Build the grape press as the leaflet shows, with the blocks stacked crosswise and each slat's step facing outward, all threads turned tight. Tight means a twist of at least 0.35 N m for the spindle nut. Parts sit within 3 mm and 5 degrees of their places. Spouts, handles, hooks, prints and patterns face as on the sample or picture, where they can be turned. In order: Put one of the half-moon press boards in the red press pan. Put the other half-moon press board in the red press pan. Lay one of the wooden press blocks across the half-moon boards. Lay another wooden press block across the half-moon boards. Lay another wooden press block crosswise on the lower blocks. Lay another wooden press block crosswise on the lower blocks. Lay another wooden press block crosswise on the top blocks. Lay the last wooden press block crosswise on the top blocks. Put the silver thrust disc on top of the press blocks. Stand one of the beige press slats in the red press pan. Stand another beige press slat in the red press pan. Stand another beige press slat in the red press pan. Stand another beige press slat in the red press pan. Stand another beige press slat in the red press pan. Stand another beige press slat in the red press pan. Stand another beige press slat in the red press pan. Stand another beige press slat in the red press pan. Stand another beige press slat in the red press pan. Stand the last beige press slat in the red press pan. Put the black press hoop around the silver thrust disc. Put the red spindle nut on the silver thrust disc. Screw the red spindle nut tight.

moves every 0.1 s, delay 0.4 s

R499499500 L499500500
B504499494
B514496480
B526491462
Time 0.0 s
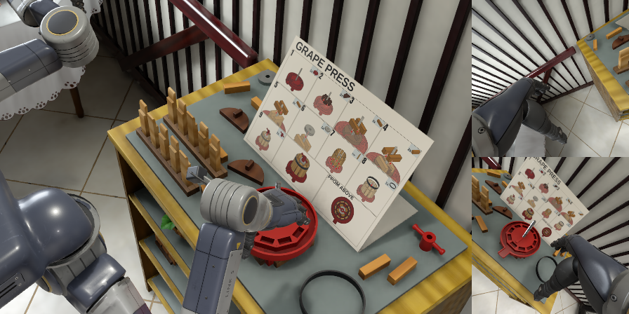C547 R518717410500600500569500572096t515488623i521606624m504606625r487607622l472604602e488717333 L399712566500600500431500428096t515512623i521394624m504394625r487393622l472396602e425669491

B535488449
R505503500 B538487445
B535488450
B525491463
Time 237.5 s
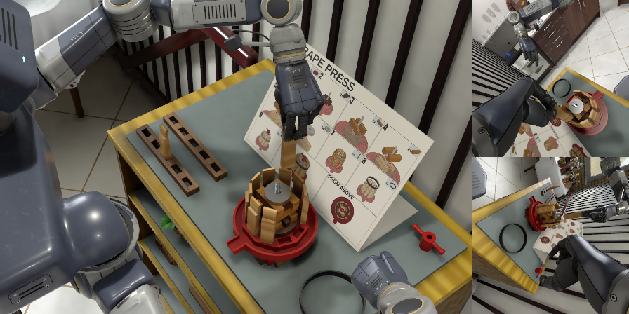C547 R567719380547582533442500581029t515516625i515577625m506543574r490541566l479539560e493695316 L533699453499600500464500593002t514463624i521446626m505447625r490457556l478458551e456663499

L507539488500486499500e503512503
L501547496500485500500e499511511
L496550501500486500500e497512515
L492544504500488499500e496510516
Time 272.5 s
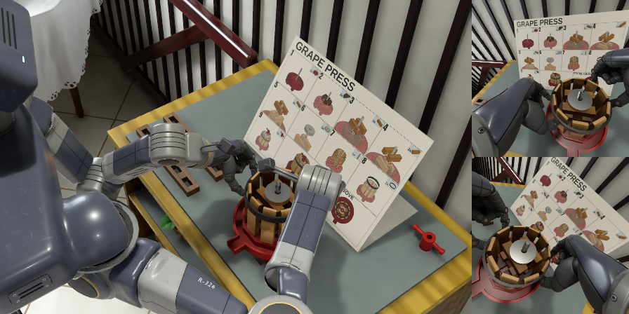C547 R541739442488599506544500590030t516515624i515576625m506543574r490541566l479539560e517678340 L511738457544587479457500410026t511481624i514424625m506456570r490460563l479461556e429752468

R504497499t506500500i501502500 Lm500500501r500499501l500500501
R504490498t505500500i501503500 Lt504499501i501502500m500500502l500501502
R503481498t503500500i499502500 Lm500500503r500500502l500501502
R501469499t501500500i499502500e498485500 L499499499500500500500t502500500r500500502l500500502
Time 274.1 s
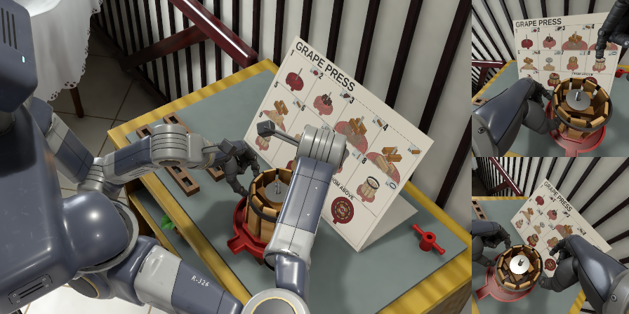C547 R540716443487599506543500590034t516513625i515580625m506543574r490541566l479539560e516674341 L512738457544587478456500410027t515482624i515424625m506456572r490460565l479460558e429751467

Rt499490501i503512501m499505523
Rt500481500i505516501m498528544
Rt500479498i506520498m497552543
Ri506513498m501554525
Rm503533505
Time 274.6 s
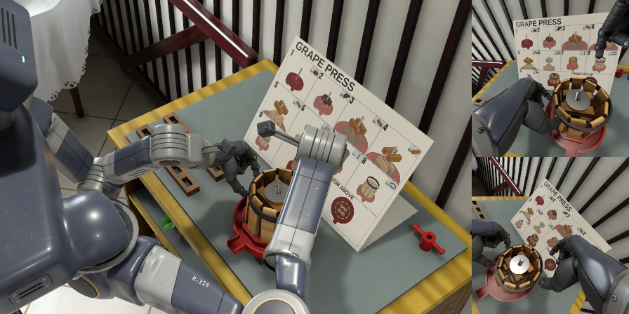C547 R540716443487599506543500590041t515509625i516586626m507543582r490541566l479539560e516674341 L512738456544587478456500410027t515482624i515424625m506456572r490460565l479460558e429751467

Rm502516499
Rm501506500
hold
hold
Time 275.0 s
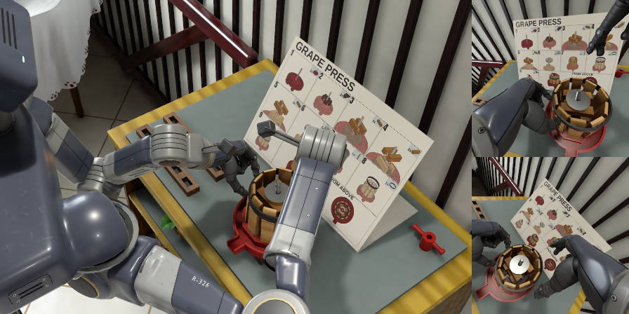C547 R540716443487599506543500590096t515489623i523605625m505597626r490541566l479539560e516674341 L512738456544587478456500410027t515482624i515424625m506456572r490460565l479460558e429751467

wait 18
R507499496500502499500t500511501i500490501m500494499 L496499501t501501500
R517500492500504499500t500516501i500484501m500488499 L494499503t501502500i500499500m500500501l500500501
R528508486499507499500t500515501i500486501m500488500 L492500504t500504500i500497500m500500502r500500501
R536517482499511498500t500512500i500488500m500487500e498506495 L490498504t500504500i500496500l500501501
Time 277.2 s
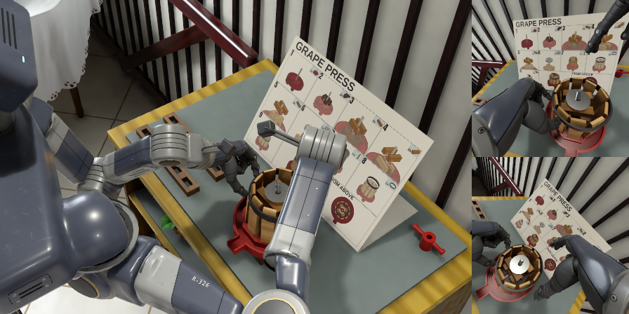C547 R540716443487599506543500590096t515488623i524606624m506606626r490541566l479539560e516674341 L512738456544587478456500410027t515482624i515424625m506456572r490460565l479460558e429751467

R540523481499513498500t500506500i500489500m500487500e499506497 L487489504
R541525482498514497500t500506500i500496500m500488500e501507500 L484481504
R541526486498515497500t500505500i500496500m500495500e504507505 L473476505
R540525490498515497500m500497500e506506510 L462474506e502500490
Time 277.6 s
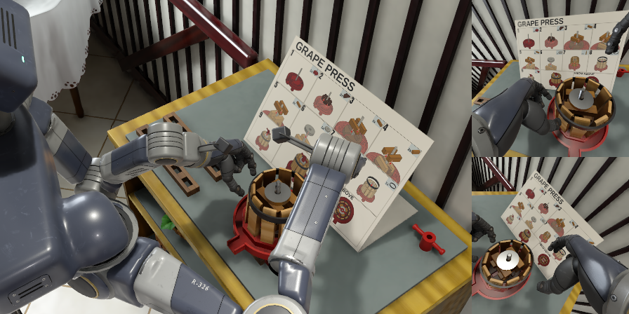C547 R551720437489599507553500585069t515506625i524588626m506592625r490541566l479539560e515676339 L509738458544587478456500410031t515485624i515421625m506456574r490460566l479461559e428752468

R538523495498514497500t500503500i500497500l500501499e509506515 L460479505e493504467
R537522499498513498500t500501500i500499500l500501500e511507520 L463487504e486505452
R538523504498513498500t500505500i500497500m500497500e513507526 L469496503e482505462
R541525509498514497500t500501500i500501500m500499500e515509534 L476504503e482506485
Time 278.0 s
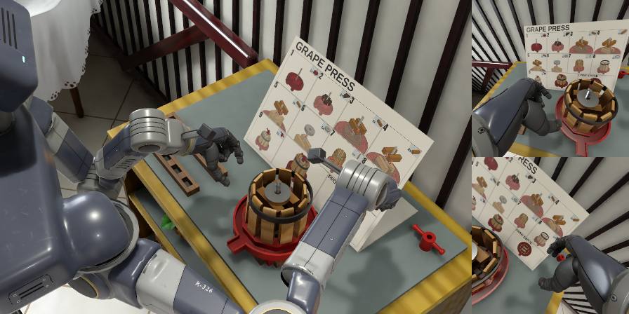C547 R570731431494600506570500571054t515513624i524580626m506581625r490541566l479539560e517679340 L498728460545587478457500410033t515486624i515420625m506456574r491460566l479461559e429752466

R542526514498515497500t500499500i500501500 L485506503e487506499
R542526517497515498500t500498500m500501500
R538525517497513498500
R533523515498511498500
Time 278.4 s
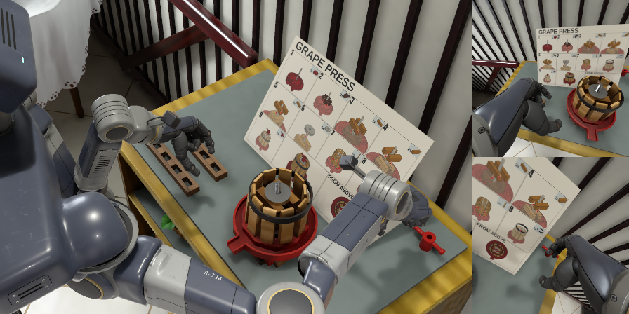C547 R588742431497600504583500556048t515516624i524578626m506579625r490541566l478539560e522682351 L485726461545587478456500410033t515486624i515420625m506456574r491460566l479461559e422754453

R525520511499508498500
R515517507500505499500
R507512504500503499500
R502505502 L498500500
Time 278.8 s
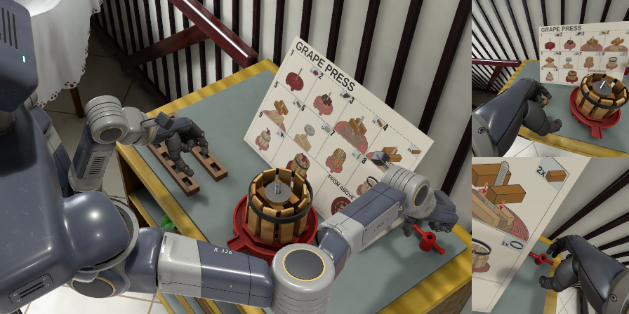C547 R606754437499600500592501539051t515514624i524580626m506580625r490541566l478539560e527689371 L484727462544587478457500410033t515486624i515420625m506456574r491460566l479461559e421755453

hold
hold
hold
hold
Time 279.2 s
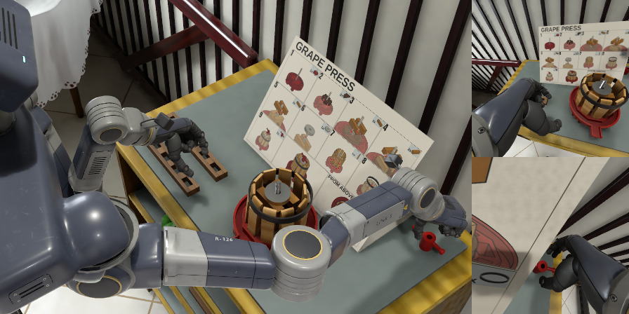C547 R611759439500600500594500534051t515514624i524580626m506580625r490541566l478539560e527694379 L484727462544587478456500410033t515486624i515420625m506456574r491460566l479461559e421755453

hold
R498498501
hold
R498498501
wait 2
R498509500500501500500t500504500i500495500m500496500
R499518500500502500500t500512500i500488500m500488500
R499520500t500512500i500487500
R499514499t500511500i500487500m500488500e499506507
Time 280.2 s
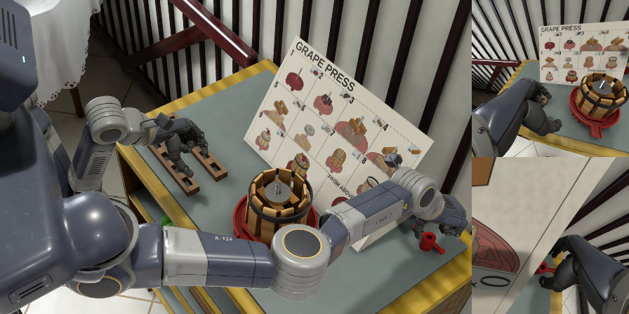C547 R611759439500600500594500534051t515514624i524580626m506580625r490541566l478539560e527694380 L484727462544587478456500410033t515486624i515420625m506456574r491460566l479461559e420755453

R498508499t500511500i500493500m500489500
Rt500501500i500493500m500495500
Rt500503499i499497499m500500499
Rt501509497i499494498m500497498r500500499l501500498
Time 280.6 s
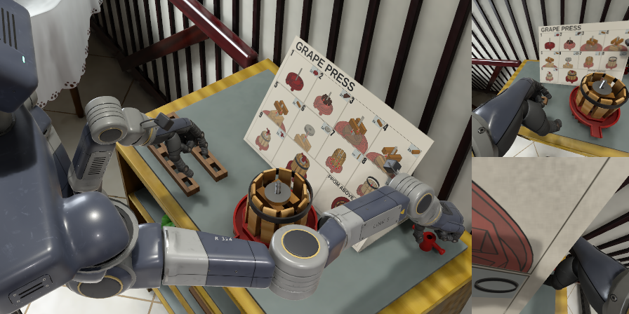C547 R611766439500600500595500532028t515525625i524568626m506569625r490541566l478539560e526697382 L484727462544587478456500410033t515486624i515420625m506456574r491460566l479461559e420755453

Rt502517495i498493497m500495497r500500497
Rt502517495i499492497m500494497l501500497
Rt502517495i498491497m500492497r500500497
Rr500500497l500500498
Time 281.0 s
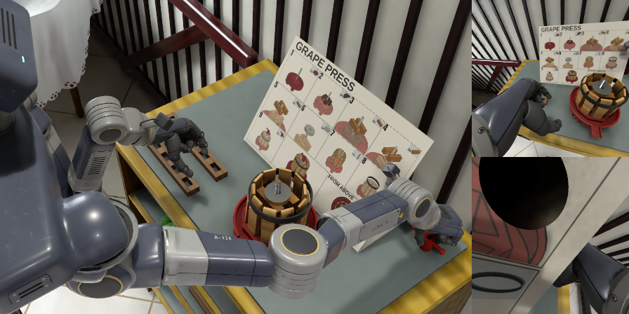C547 R611767439500600500595500532023t515526625i524563626m506564625r490541566l478539560e526697382 L484727462544587478456500410033t515486624i515420625m506456574r491460566l479461559e420755453

Rl500500498
Rr500500497l500500498
hold
R498497500r500501497l500501498
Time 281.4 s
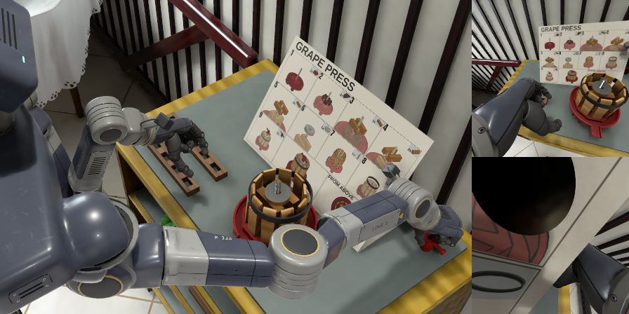C547 R611767439500600500595500532020t515528624i524563625m507564625r490541562l479540556e526698382 L484727462544587478456500410033t515486624i515420625m506456574r491460566l479461559e421755453

R496489499
R492480496500499499500
R481475489500497499500r500501498l500501498
R469473481500494500500
